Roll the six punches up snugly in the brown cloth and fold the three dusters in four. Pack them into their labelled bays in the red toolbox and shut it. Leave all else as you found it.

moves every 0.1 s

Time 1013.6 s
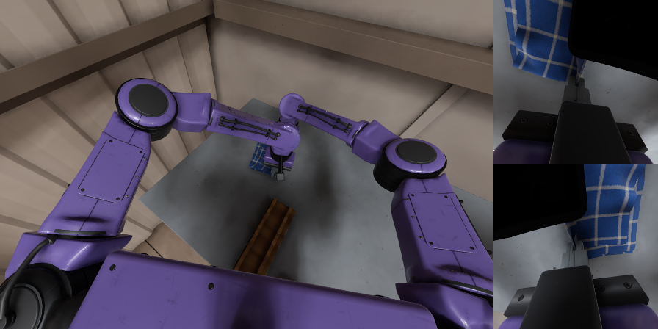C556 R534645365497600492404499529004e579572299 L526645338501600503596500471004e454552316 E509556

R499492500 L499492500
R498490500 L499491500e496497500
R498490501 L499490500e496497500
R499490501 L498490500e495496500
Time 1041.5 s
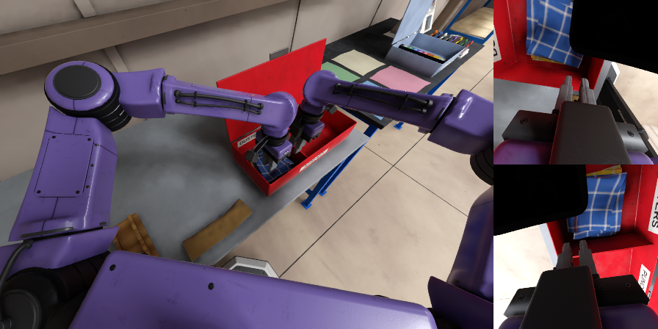C556 R540615347493600495439500579016e597546287 L517615329503600502561499421016e435544315 E509556

R496473504e493489499 L496473504
R496475504e493490500 L496475503
R497481503e495493500 L497480503
R498486502 L498487502
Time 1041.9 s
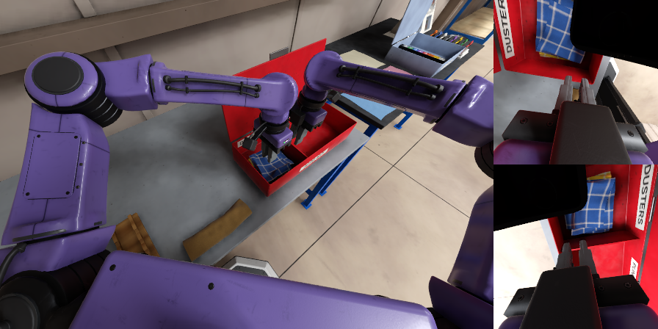C556 R538607348493600495439500579016e595542286 L516607331503600502561499421016e433541313 E509556

L499494501
L500498501
hold
R500500500
hold
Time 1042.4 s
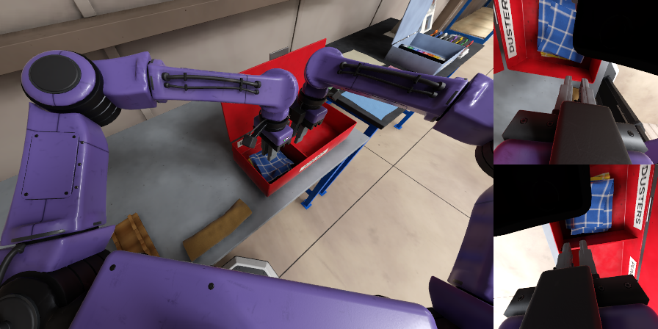C556 R538606348493600495439500579016e595542286 L516606331503600502561500421016e433540312 E509556

R500500500500500499540
R499500498500500499540 L498500499500501500500
R497500495500501500540 L495500499500503499500
R493500489500502500532 L489500498501506498500
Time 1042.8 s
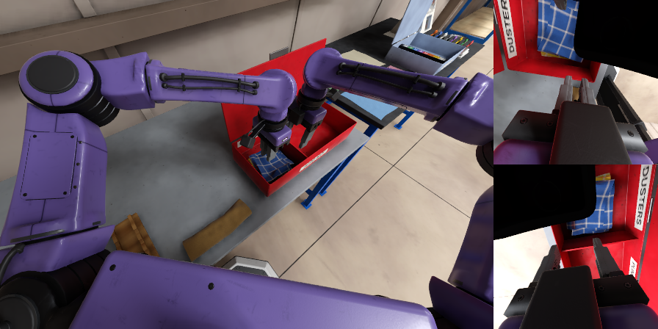C556 R537606347493600495439500580076e594541286 L515606331504600502559499419016e432540312 E509556

R489499484500503500500 L483500497501509497500
R485499478501504499500 L476500496500512497500e469510498
R482500474501504499500 L471501495500515496500e463514497
R480501471500505499500 L468502495500517496500e460516495
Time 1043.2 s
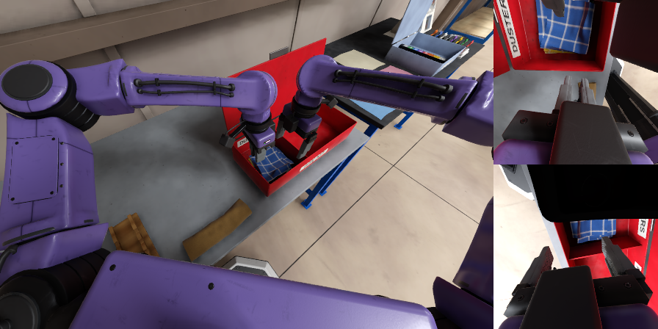C556 R532606339494600496443500582088e595538284 L506606329509600502545497411016e421543312 E509556

R479501469500505499500 L467503494500517495500e459516492
R479501469500505499500 L467503495500517496500e460518490
R480501468500505499500 L467504494500518496500e460518487
R480501469500505499500 L467504494500518496500
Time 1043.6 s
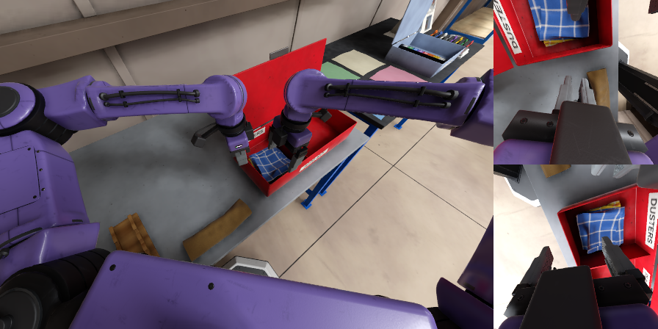C556 R524606327495600497449500586088e594534282 L494607327515599499524496403016e406549308 E509556

R479502468500505499500 L467505494500518495500
R479503469500505499500e491490498 L467506494500517495500
R479503469500505499500e491490498 L466507494500517495500
R479505469500505499500e489491499 L466509494500517496500
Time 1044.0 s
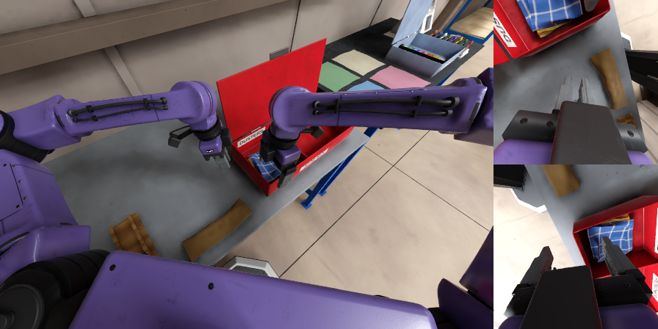C556 R518607317496600498454500589088e591529281 L483609325520598496504495400016e392556301 E509556

R480507469500505499500 L467512494500518496500
R480509469500505499500 L467515494500518496500
R480511469500505499500 L467518494500518496500
R479514468501505499500 L466521494500517496500
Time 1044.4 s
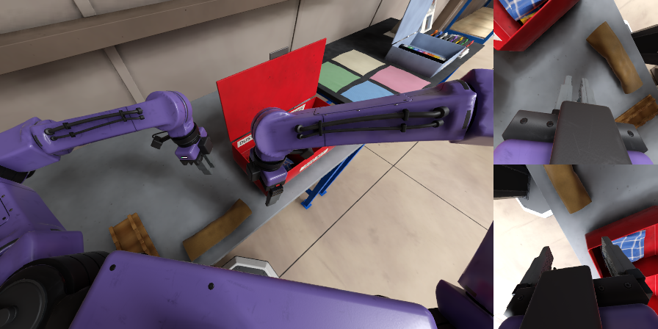C556 R509611304498600499461500592088e585525280 L469615323525596491478496402016e382563291 E509556

R479516468501505499500e478493503 L466523494500518495500
R480517469500505499500 L467525494500517495500
R481517471500504499500 L468525494500517496500
R484515475500504500500 L473523494500514497500
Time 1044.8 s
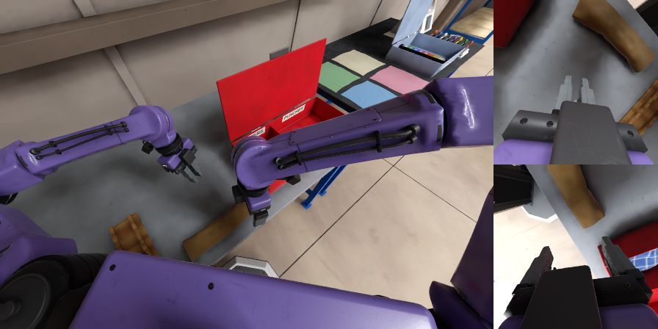C556 R502617293500600500467500594088e576523281 L457624321528595485457498410016e375568280 E509556

R486513479500503500500 L477519495500512497500
R491509485500503500500 L484514497500508498500
R494506490 L490509499500506499500
hold
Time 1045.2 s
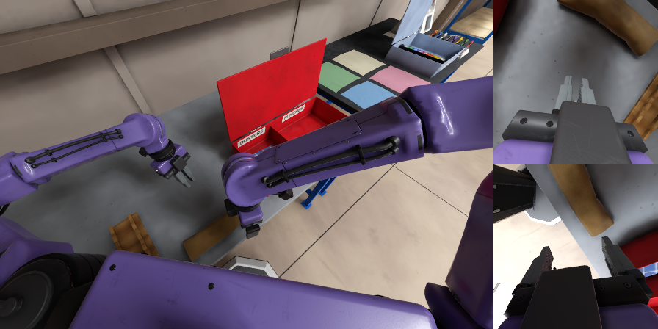C556 R499620288500600500470500595088e570521282 L451629320529594482448500415016e372570275 E509556

hold
L500500500
hold
hold
B500500504
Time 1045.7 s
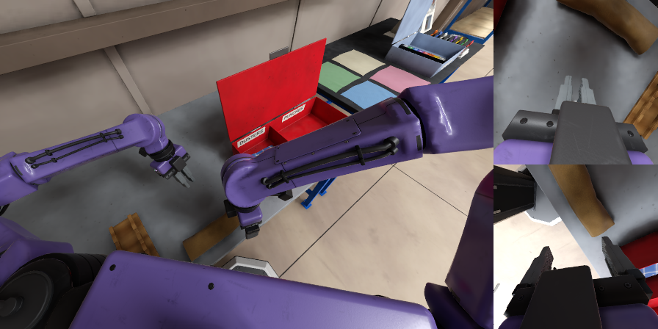C556 R498620288500600500470500595088e569521282 L451629320529594482448499415016e372570275 E509556

B500500516
B500500533
R499500499 L499500499 B500500550
R498500499 L498500499 B500500562
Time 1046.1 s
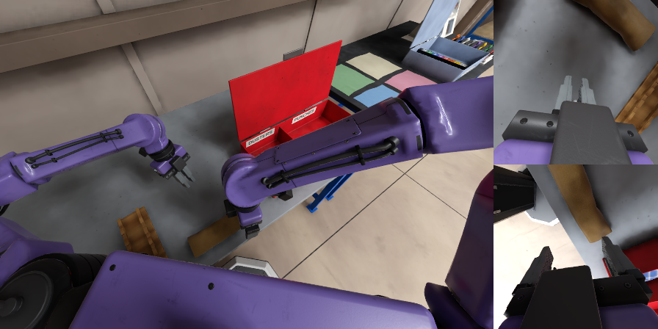C556 R498620288500600500470500595088e569521281 L451629319529594482448499415016e372570275 E509556

L498500499 B500500568
R499500500 B500500569
B500500564
B500500555
